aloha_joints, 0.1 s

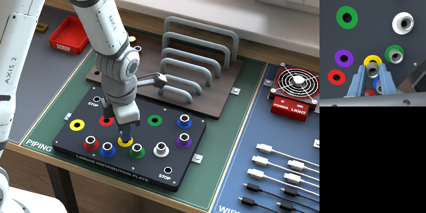R joints 19 33 132 0 15 35, 424 -124 46, 0 0 -100, -81 -59 0, 21. Torso joints 495. Camera -251 -409 939, 64 19 -74, 27 -96 -1
[0.327, 0.581, 2.296, -0.005, 0.265, 0.619, 0.19, 0.495]

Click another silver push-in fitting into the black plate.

[0.327, 0.597, 2.295, -0.005, 0.249, 0.619, 0.00, 0.495]
